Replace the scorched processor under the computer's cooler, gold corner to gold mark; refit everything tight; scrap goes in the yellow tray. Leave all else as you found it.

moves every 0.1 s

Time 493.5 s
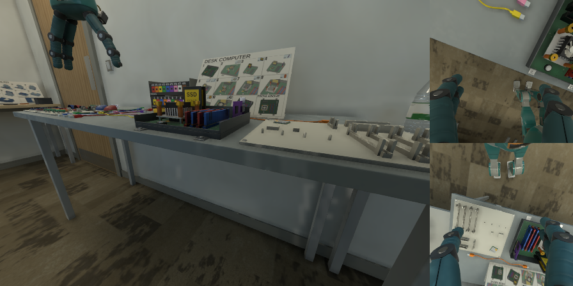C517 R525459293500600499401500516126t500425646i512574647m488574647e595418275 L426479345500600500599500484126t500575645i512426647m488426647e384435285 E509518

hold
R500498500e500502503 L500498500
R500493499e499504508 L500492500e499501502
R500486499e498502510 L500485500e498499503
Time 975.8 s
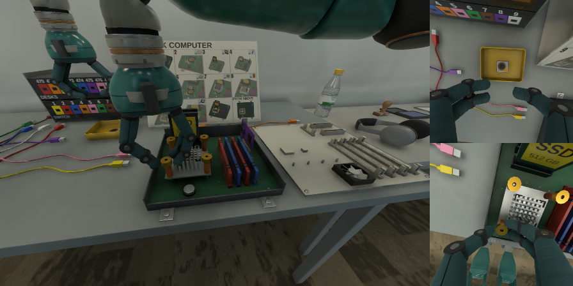C533 R478541299500600500591500541023t500479646i512518646m488520647e552488297 L417527352498600508598500520033t500526630i512476631m488475631e403467273 E492533

R508482500i500504501
R517483500500497500500t500496500i500504501m500504500
R524489501500483500500t500487500i500510500m500513500
R529496502500467499500t500484500i500514500m500516500
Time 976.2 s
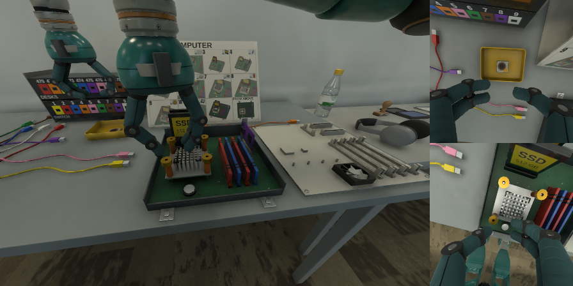C533 R484534300500600501586500550035t500474646i512526647m488525647e558484298 L417527352498600509598500520033t500526630i512476631m488475631e404467273 E492533

R538500502499458499500
R547500503499456499500e547491499
R552500503500455499500
R554500503500454499500
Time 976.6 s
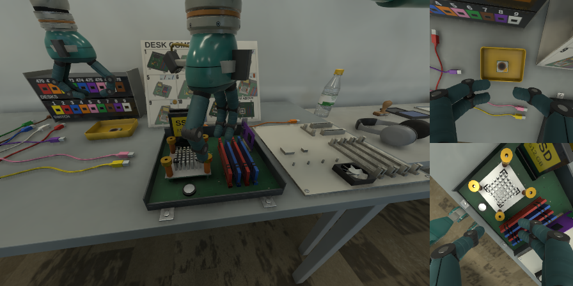C533 R503534301500600500539500592057t500462645i512536647m488537647e577481297 L417527352498600508598500520033t500526630i512476631m488475631e403467273 E492533

R554500502499453499500
R554500503499453499500
R554500503500453499500
R554500503500454500500
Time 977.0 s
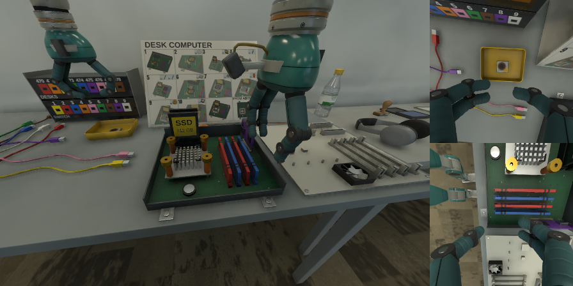C533 R526534302500600500471500596058t500462645i512537647m488537647e600477289 L417527352498600509598500520033t500526630i512476631m488475631e403467273 E492533

R554500503499454499500
R554500502499453499500
R554500502500453499500
R553500503500454499500e535477465
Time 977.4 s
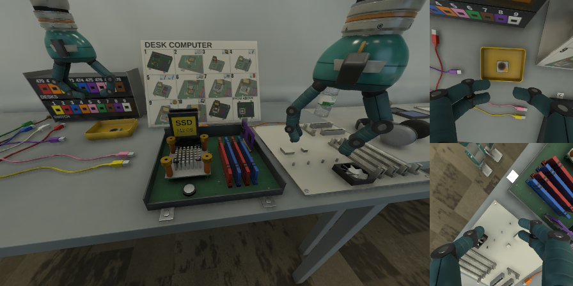C533 R550534303500600500417500556058t500462645i512537647m488537647e619470275 L417527352498600509598500520033t500526630i512476631m488475631e403467273 E492533

R547501502500455499500
R539502502500457499500
R529505502499465499500
R523509502499474500500
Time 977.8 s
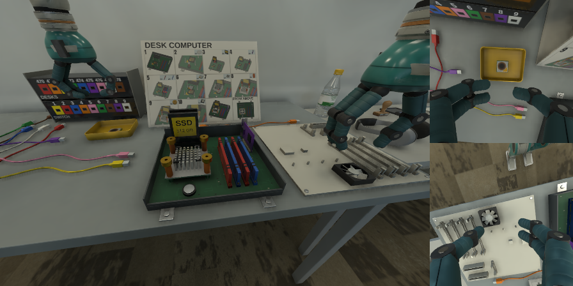C533 R567535303500600500400500500058t500462645i512537647m488537647e629463264 L417527352498600509598500520033t500526630i512476631m488475631e403467273 E492533

R520520501500486500500
R517528501
R511526501
R504519501
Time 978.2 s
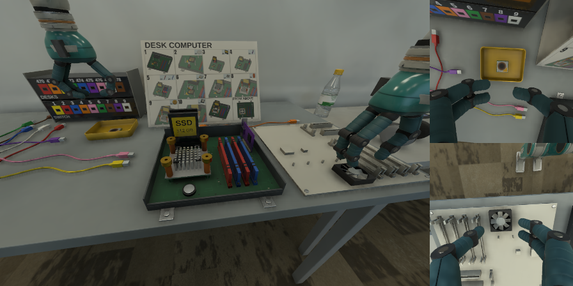C533 R574545304500600500401500487058t500462645i512537647m488537647e631465260 L417527352498600509598500520033t500526630i512476631m488475631e403467273 E492533

R500510500
hold
R500500500500499500500
hold
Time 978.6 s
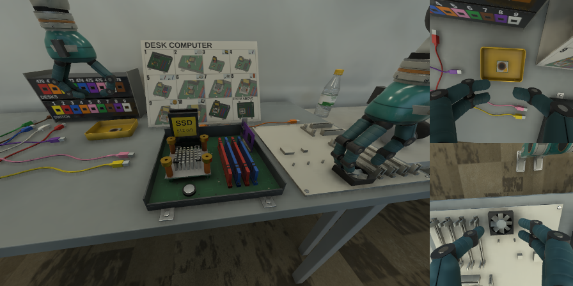C533 R574547304500600500401500487058t500462645i512537647m488537647e631466261 L417527352498600509598500520033t500526630i512476631m488475631e403467273 E492533

hold
R500504500
R500508500
R500512500
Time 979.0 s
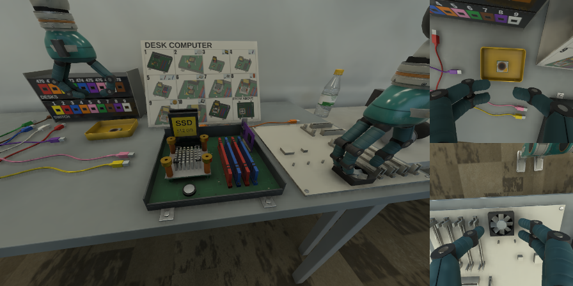C533 R574548304500600500401500487058t500462645i512537647m488537647e631467261 L417527352498600509598500520033t500526630i512476631m488475631e404467273 E492533

R500513500
R500511500
R500508500t500504500i500496500m500496500
R500505500t500505500i500495500m500495500
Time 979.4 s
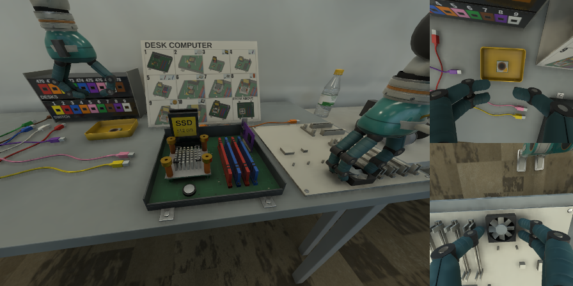C533 R574554304500600500401500487057t500463646i512536647m488536647e630469261 L417527352498600509598500520033t500526630i512476631m488475631e403467273 E492533

Rt500505500i500495500m500495500
Rt500505500i500495500m500495500
Rt500505500i500495500m500495500
Rt500501500i500499500m500499500
Rt500515496i500489497m500489497
Rt500529490i500478494m500479494
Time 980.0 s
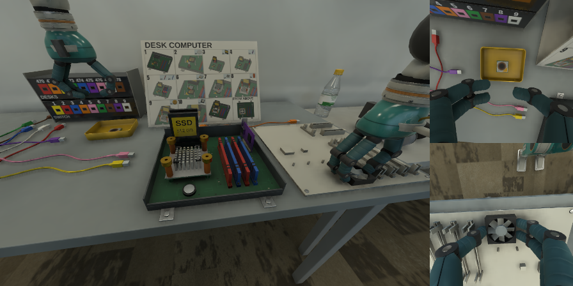C533 R574554304500600500401500487045t500468645i512531646m488531646e630470262 L417527352498600509598500520033t500526630i512476631m488475631e404467273 E492533

Rt500537483i500471490m500471490
Rt500536484
Rt500536484i500470490m500470490
R500499500
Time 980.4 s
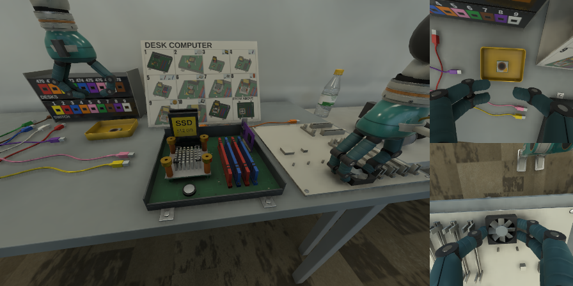C533 R574554304500600500401500487043t500470645i512531646m488531646e630470262 L417527352498600509598500520033t500526630i512476631m488475631e404467273 E492533

R500492500
R500483500
R500472500
R498463500
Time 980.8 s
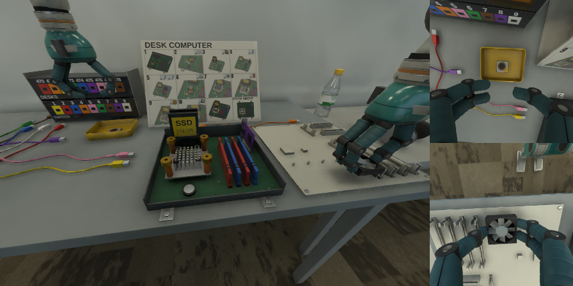C533 R574545304500600500401500487043t500470645i512531646m488531646e631466260 L417527352498600509598500520033t500526630i512476631m488475631e403467273 E492533

R491460500
R482463501
R466476502e485501523
R452489504e475512536
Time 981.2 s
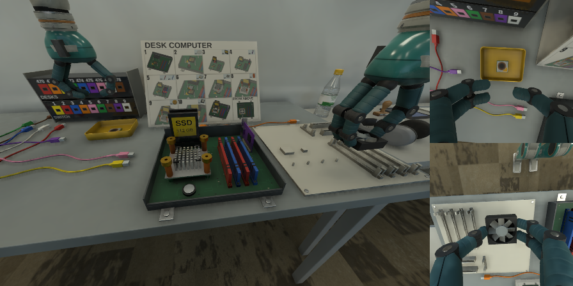C533 R563532305500600500401500486043t500470645i512531646m488531646e628462265 L417527352498600508598500520033t500526630i512476631m488475631e403467273 E492533

R445497504e467519541
R443499504e462519540
R443500504e457516538
R443501504
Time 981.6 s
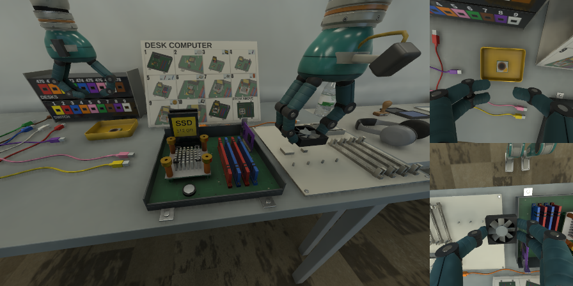C533 R539532306500600500401500486043t500470645i512531646m488531646e612470282 L417527352498600509598500520033t500526630i512476631m488475631e403467273 E492533

R443500504
R442499504
R443500503
R443500503
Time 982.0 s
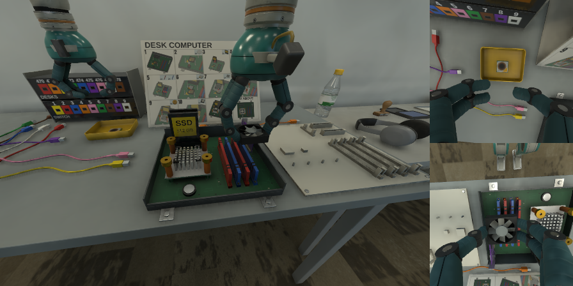C533 R517532308500600500401500486043t500470645i512531646m488531646e590475294 L417527352498600509598500520033t500526630i512476631m488475631e404467273 E492533

R443500504
R445501504
R449507503
R456513503
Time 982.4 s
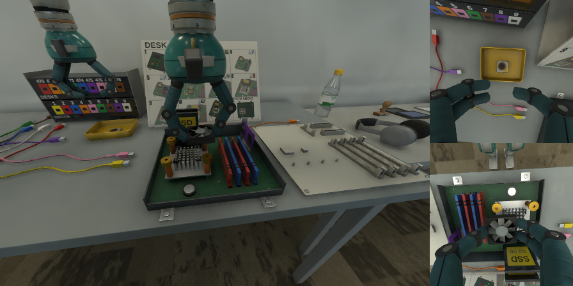C533 R491534310501600500401501486043t500470645i512531646m488531646e567477299 L417527352498600509598500520033t500526630i512476631m488475631e404467273 E492533

R473516502
R488515501
R498510500
hold
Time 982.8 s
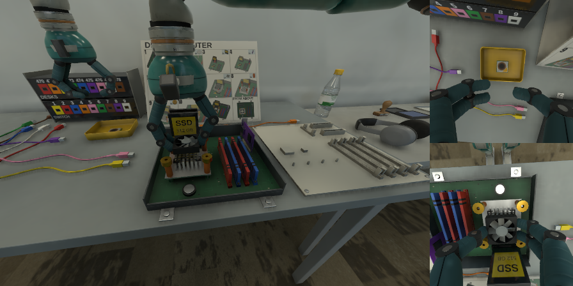C533 R486539310500600500401500486043t500470645i512531646m488531646e560480299 L417527352498600509598500520033t500526630i512476631m488475631e403467273 E492533

hold
hold
R500504500500501500500
R499509500
R499510500
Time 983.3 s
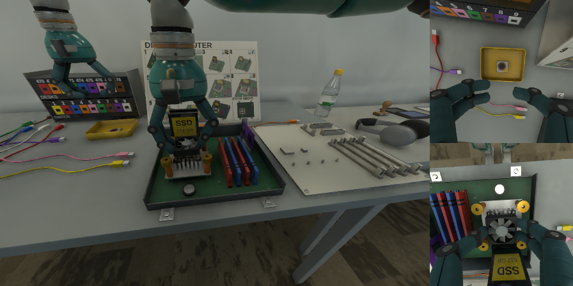C533 R486541310500600500401500487043t500470645i512531646m488531646e560481299 L417527352498600509598500520033t500526630i512476631m488475631e403467273 E492533

R500509500
R500508500e500500500
R500508500
R500509500
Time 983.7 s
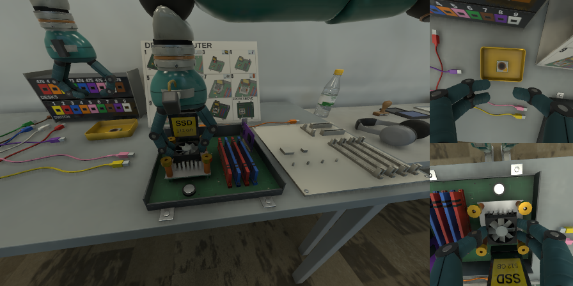C533 R486543310500600500401500487043t500470645i512530646m488530646e560482299 L417527352498600509598500520033t500526630i512476631m488475631e403467273 E492533

R500511500
R500511500
hold
hold
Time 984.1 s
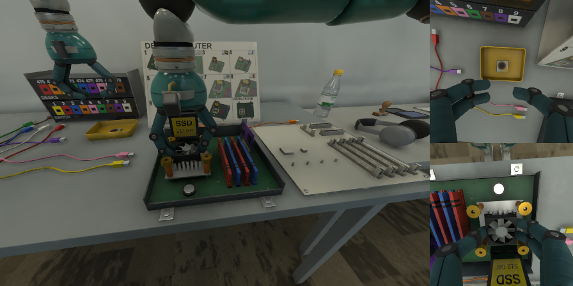C533 R486544310499600500401499487043t500470644i512530646m488530646e560482299 L417528352498600508598500520033t500526630i512476631m488475631e404468274 E492533

hold
R501513500
R501515500
R501515500
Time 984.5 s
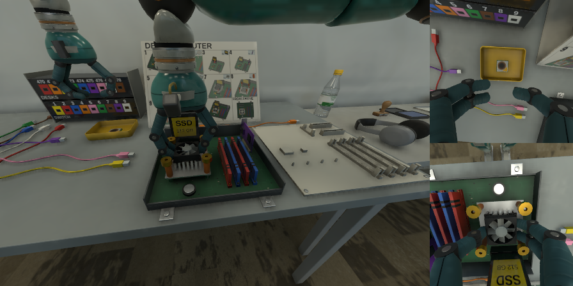C533 R486544310499600501401499487043t500470644i512530646m488530646e560482299 L417528352498600509598500520033t500526630i512476631m488475631e403468274 E492533

hold
hold
R500510500
R500505500
R500501500
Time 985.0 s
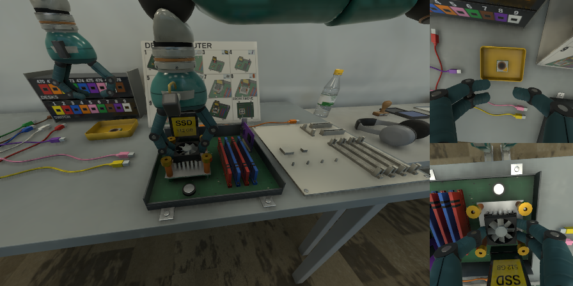C533 R486544310500600500401500487043t500469644i512530646m488530646e560482299 L417528352498600508598500520033t500526630i512476631m488475631e403468274 E492533

R500498500
R500498500
R500498500
hold
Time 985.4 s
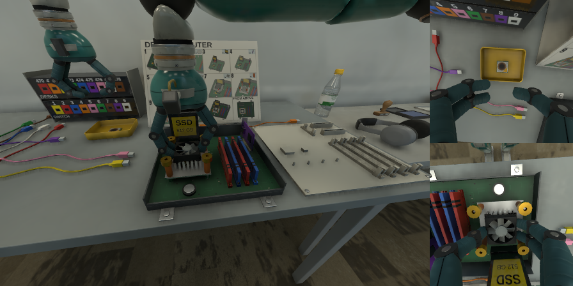C533 R486543310500600500401500487043t500470644i512530646m488530646e560482299 L417527352498600509598500520033t500526630i512476631m488475631e403467273 E492533

hold
Rt500528490i500477494m500477494
Rt500510498i500492499m500492499
R500499500t500499500i500501500m500501500
Rt500498500i500502500m500502500
Rt500497500i500503500m500503500
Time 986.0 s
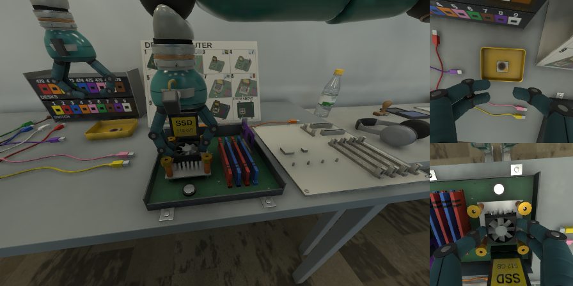C533 R486543310500600500401500487048t500467645i512532647m488532647e560482299 L417527352498600509598500520033t500526630i512476631m488475631e403467273 E492533

R500501500t500497500i500503500m500503500
Rt500494500i500506500m500506500
R500501500
R500494500
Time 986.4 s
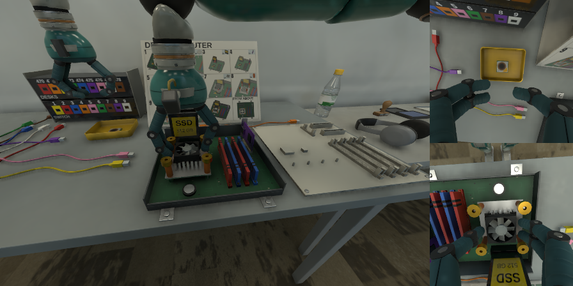C533 R486543310500600500401500487059t500462645i512537647m488537647e560482299 L417527352498600509598500520033t500526630i512476631m488475631e403467273 E492533

R500486499t500498501
R501477499
R501471499
R505467493
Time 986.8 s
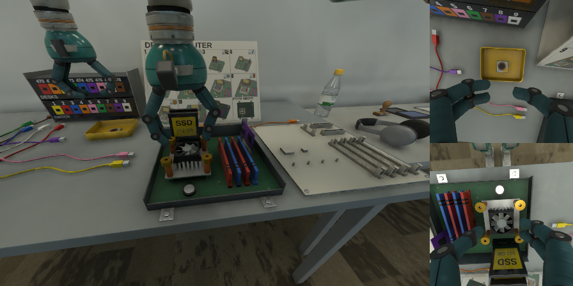C533 R486536310500600500401500487062t500460646i512538647m488538647e560477299 L417527352498600509598500520033t500526630i512476631m488475631e403467273 E492533

R509465487
R512465483
R513468483
R510476486
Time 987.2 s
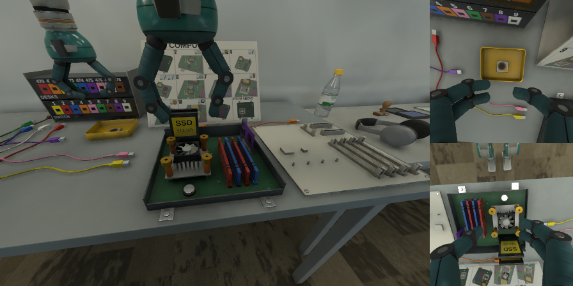C533 R490521304500600500401500487062t500460646i512538647m488538647e565470300 L417527352498600509598500520033t500526630i512476631m488475631e403467273 E492533

R506484491
R503492496
hold
hold
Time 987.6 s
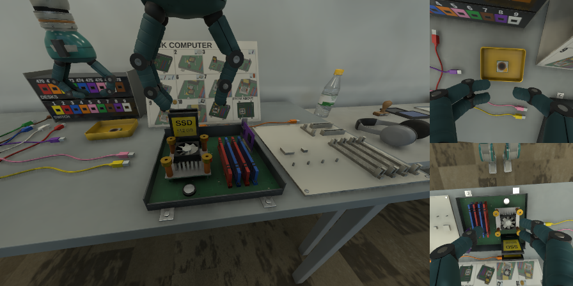C533 R492515301500600500401500487062t500460646i512538647m488538647e566468300 L417527352498600509598500520033t500526630i512476631m488475631e403467273 E492533

hold
hold
hold
hold
